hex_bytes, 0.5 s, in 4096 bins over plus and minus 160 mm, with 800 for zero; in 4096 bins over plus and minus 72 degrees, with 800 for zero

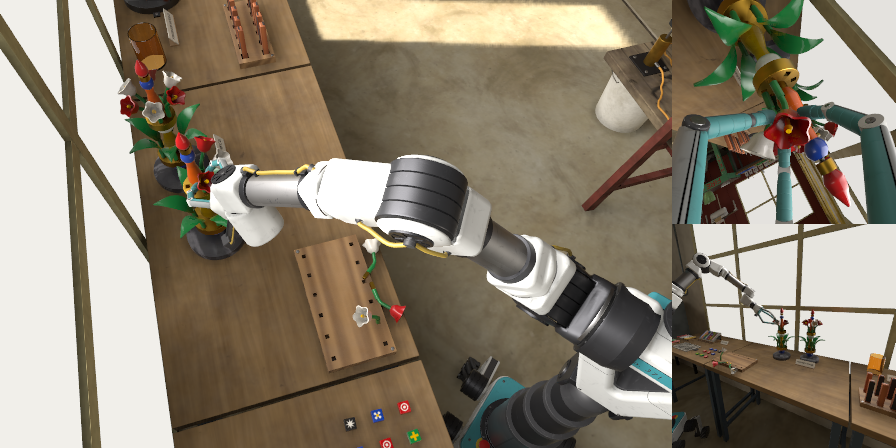R -271 973 654, -48 58 66, -66 -73 17, 25, tips 0 -17 199, 20 11 199, -14 9 199. Base. Camera 1289, 1 87 49, 100 -1 0

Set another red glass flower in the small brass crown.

7017C984E7219DB684F0E8008008008008008008008008007FC8037FF
